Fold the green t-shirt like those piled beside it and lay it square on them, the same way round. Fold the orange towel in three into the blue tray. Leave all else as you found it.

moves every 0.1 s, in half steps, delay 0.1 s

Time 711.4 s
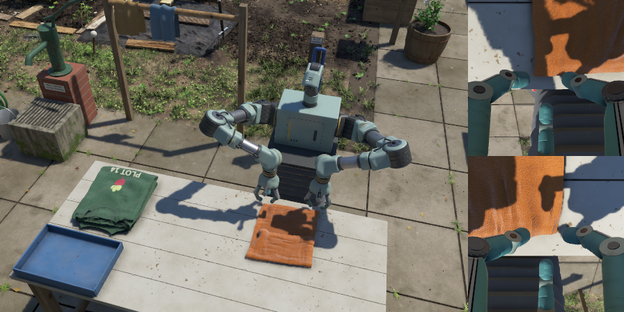C543 R542862573499600500430500571043t500471646i526515647m475515647e482774596 L597862565499600500403499475042t500529647i526485647m474485647e658772550

L500500503
hold
hold
hold
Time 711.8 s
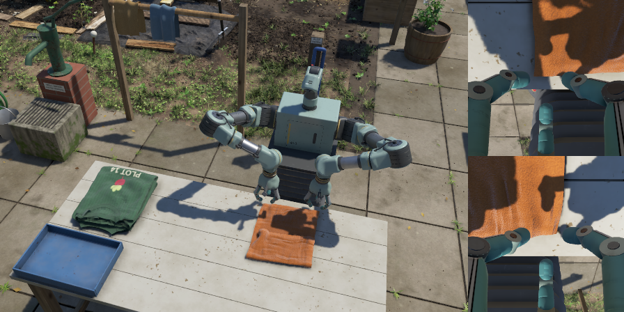C543 R542862573499600500430500571043t500471646i526515647m475515647e482775597 L596862565499600500403499475042t500529647i526485647m474485647e659773551

R500500503t500499500m499500500 Lt500501500
R501506502t500496500i503502500m497502500 L500504503t500504500i503498500m497498500
R502512503 L498512501
R506522501 L496522501
R507532500 L492532499
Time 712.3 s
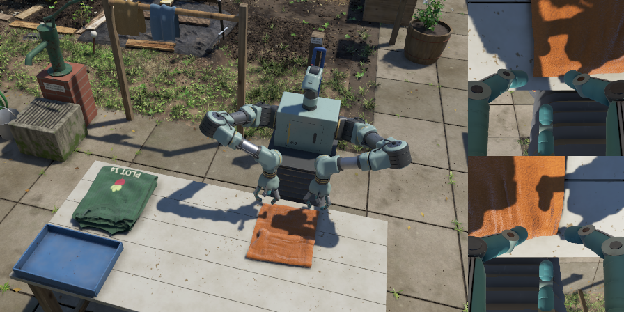C543 R542864573499600500430500571049t500467646i528516647m472516647e482775597 L596863565499600500403499475048t500532647i528484647m472484647e658773550

R509540499 L490540500
R510544497 L487544499
R510544497 L487544499
R509540499 L487542499
